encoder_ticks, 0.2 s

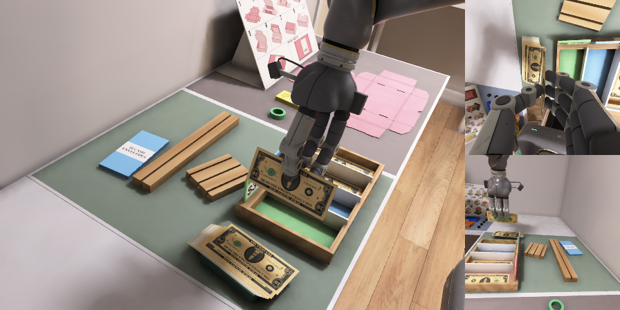R joints 20 -1 5 119 -2 78 52, 458 -20 181, 5 31 -95, -14 -94 -32, 0, tips 0 -10 175, 30 11 178, 0 12 178, -30 11 178. Torso joints 599. Camera 330 522 602, 33 -73 -60, -87 -48 10
2276,2037,2099,3400,2029,2932,2639,0,0,-10,175,30,11,178,0,12,178,-30,11,178,599

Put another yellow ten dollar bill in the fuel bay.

2312,2050,2058,3375,1998,2981,2545,0,0,-9,174,30,11,178,0,7,176,-30,11,178,599
